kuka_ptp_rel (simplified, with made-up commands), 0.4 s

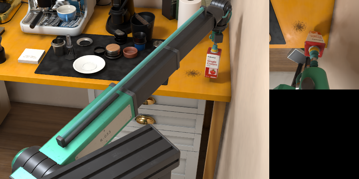R joints 74 98 223 223 0 -98 -42, 304 -881 164, 0 0 -100, -52 -85 0, 0. Torso joints 576. Camera -648 190 1043, 65 -45 -61, -58 -82 -1

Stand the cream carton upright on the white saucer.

PTP_REL {A1 -5.19, A2 1.12, A3 -17.6, A4 -17.6, A5 0.03, A6 -1.09, A7 5.20}
